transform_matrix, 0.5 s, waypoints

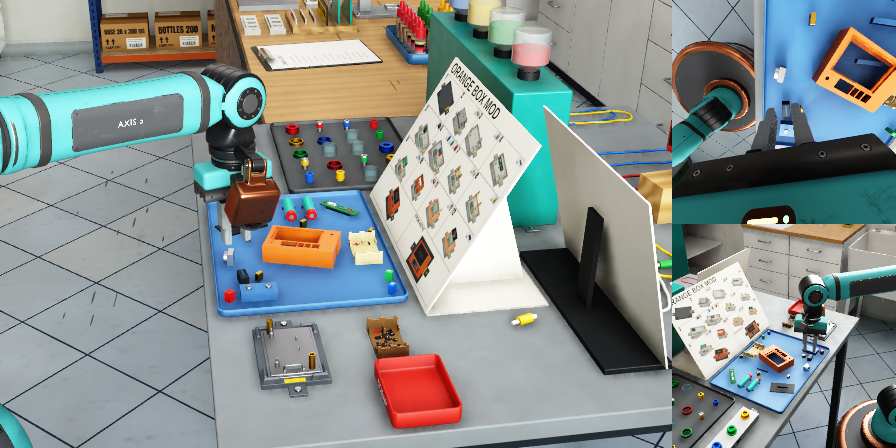R 368 249 77, 0 -1 -100, 93 37 0, 21. Camera 354 -1066 756, 11 89 -45, 99 -12 1
matrix: -0.371 0.929 0.001 0.368 0.929 0.371 -0.005 0.249 -0.005 -0.001 -1.000 0.077; gripper: 0.021

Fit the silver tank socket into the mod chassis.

matrix: 0.123 0.992 -0.004 0.356 0.992 -0.123 -0.001 0.291 -0.002 -0.004 -1.000 0.061
